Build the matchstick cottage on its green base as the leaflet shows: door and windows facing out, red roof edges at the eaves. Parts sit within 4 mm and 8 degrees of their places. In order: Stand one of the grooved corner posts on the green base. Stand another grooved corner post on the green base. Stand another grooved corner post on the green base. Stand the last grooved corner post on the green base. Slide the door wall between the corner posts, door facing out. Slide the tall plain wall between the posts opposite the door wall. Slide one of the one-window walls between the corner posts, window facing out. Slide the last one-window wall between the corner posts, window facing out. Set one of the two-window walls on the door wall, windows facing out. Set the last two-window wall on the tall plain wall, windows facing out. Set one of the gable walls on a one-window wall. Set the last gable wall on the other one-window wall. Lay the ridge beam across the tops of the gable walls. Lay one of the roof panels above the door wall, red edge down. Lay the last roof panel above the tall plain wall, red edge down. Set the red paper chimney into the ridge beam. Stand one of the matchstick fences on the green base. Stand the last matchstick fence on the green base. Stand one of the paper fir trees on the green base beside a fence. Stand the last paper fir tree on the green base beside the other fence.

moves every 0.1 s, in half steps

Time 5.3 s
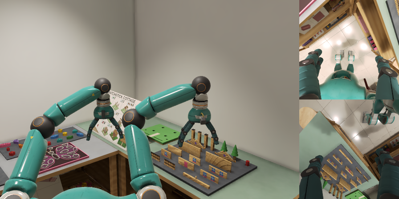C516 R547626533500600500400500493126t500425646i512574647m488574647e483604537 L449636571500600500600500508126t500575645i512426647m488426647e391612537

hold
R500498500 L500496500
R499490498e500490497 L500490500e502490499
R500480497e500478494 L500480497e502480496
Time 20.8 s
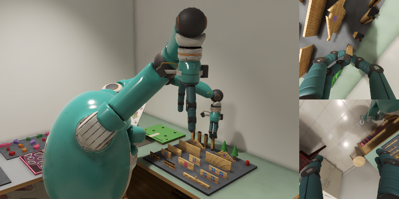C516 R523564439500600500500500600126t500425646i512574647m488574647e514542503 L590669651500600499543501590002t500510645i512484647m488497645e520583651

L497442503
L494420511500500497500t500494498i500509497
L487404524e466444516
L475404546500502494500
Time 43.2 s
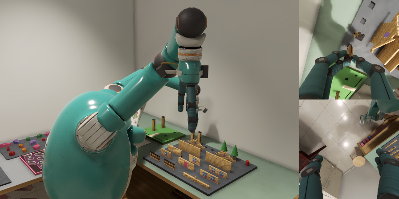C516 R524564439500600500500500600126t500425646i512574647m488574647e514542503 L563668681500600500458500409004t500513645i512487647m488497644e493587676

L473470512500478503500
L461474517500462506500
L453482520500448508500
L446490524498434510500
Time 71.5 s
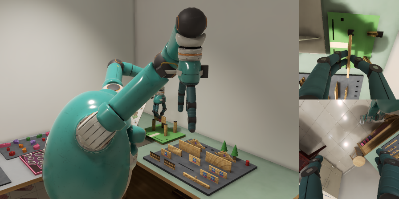C516 R523564439500600500500500600126t500425646i512574647m488574647e514542503 L515662711501600501576498565000t500509645i512492647m488492646e450577683

hold
L500498500
L500496500500500503500
L501496501493502513500
L504498504487504518500
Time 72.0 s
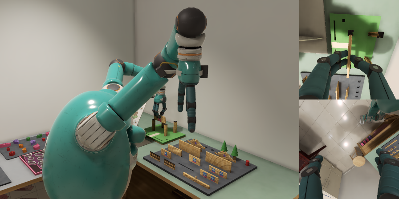C516 R523564439500600500500500600126t500425646i512574647m488574647e514542503 L515661712495600498576505564000t500509645i512492647m488492646e452577684

L504500504490502515500
hold
hold
L499498499
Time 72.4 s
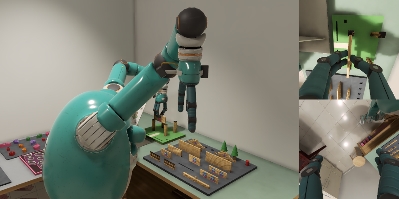C516 R523564439500600500500500600126t500425646i512574647m488574647e514542503 L515661712490599495576511564000t500509645i512492647m488492646e458578684

hold
L501502499
L500504500
L500504500
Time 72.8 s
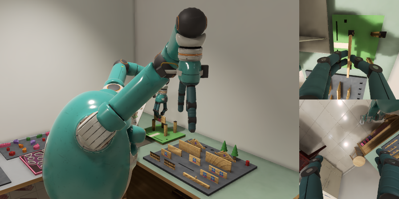C516 R524564439500600500500500600126t500425646i512574647m488574647e514542503 L515661712491599495576510564000t500509645i512492647m488492646e457578684

L500504500
L500506500
L500508500
L500508500
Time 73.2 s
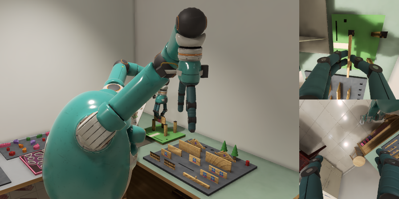C516 R524564439500600500500500600126t500425646i512574647m488574647e514542503 L515663712491599495576510564000t500509645i512492647m488492646e458578684

L500508500
L500506500
hold
hold
hold
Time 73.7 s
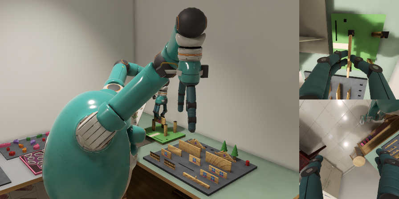C516 R524564439500600500500500600126t500425646i512574647m488574647e514542503 L515664712491599495576510564000t500509645i512492647m488492646e458578684

L500512500
L500524500
L500534500
L500540500
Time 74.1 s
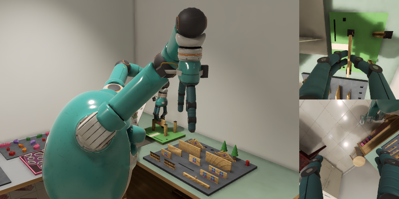C516 R523564439500600500500500600126t500425646i512574647m488574647e514542503 L515668712490599495576510564000t500509645i512492647m488492646e460579684

L500546500
L500546500
L500540500500498500500
L500532500
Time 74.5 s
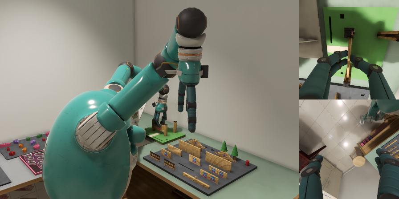C516 R524564439500600500500500600126t500425646i512574647m488574647e514542503 L515678712490599495576511564000t500509645i512492647m488492646e465581684

L500524500
L500518500
L500510500
hold
